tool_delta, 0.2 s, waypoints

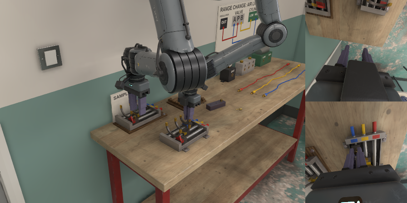R 151 627 1101, 0 100 0, 68 0 -73, 11. L -69 487 927, 0 100 0, 68 0 -73, 42. Base. Camera 692, -1 44 90, 100 3 0

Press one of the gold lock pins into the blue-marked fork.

R500500513501500500489 L499500499501499500500 B500500500
